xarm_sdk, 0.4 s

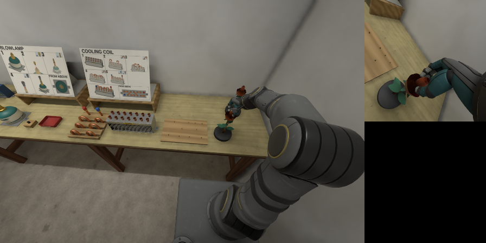R 490 -55 217, -1 -1 -100, 98 22 -1, 25, tips 12 21 104, 20 58 106, 6 59 105. Camera 14 165 731, 61 5 -79, 8 -100 0
arm.set_servo_cartesian([490.2, -55.3, 216.5, -179.3, 0.6, 102.6])
arm.set_gripper_position(266)
arm.move_thumb(12.1, 20.6, 104.3)
arm.move_index(20.3, 58.1, 105.8)
arm.move_middle(5.6, 58.7, 105.1)

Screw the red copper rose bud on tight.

arm.set_servo_cartesian([492.4, -55.0, 217.3, -179.7, 0.2, 155.4])
arm.set_gripper_position(265)
arm.move_thumb(12.1, 21.2, 104.3)
arm.move_index(20.3, 58.2, 105.8)
arm.move_middle(5.6, 58.4, 105.8)
